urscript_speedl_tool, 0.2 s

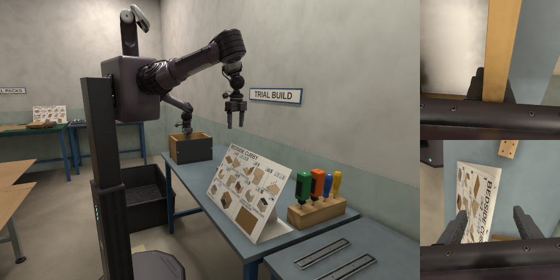R 128 191 1057, 0 100 0, 77 0 64, 70. L -189 439 1696, 0 100 0, -42 0 91, 17. Base. Camera 556, 0 24 97, 100 0 0

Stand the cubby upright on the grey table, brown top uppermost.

speedl(in_tool([0.000, 0.000, 0.000, 0.00, 0.00, 0.00]), a=5) # right
rq_move(93) # right
speedl(in_tool([0.001, 0.000, 0.004, 0.00, 0.00, 0.00]), a=5) # left
rq_move(255) # left
set_base([0.000, 0.000, 0.00])
